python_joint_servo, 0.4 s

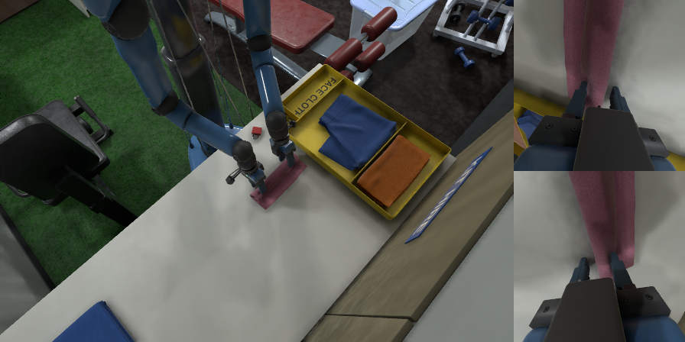R joints -15 -9 91 -5 -64 -73, 430 -142 21, 32 0 -95, 95 -1 32, 42. L joints -34 -1 84 -10 -66 -54, 430 20 22, 32 -3 -95, -95 1 -32, 44. Torso joints 812. Base. Camera 783 -437 1206, -31 26 -91, 70 71 -4
right.servo_j([-0.259, -0.160, 1.595, -0.094, -1.122, -1.277])
right.gripper.move(0.042)
left.servo_j([-0.595, -0.026, 1.462, -0.168, -1.154, -0.940])
left.gripper.move(0.044)
torso.move(0.812)
base.move(0.000, 0.000, 0.000)

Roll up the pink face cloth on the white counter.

right.servo_j([-0.264, -0.181, 1.590, -0.114, -1.037, -1.260])
right.gripper.move(0.031)
left.servo_j([-0.608, -0.042, 1.452, -0.211, -1.081, -0.905])
left.gripper.move(0.031)
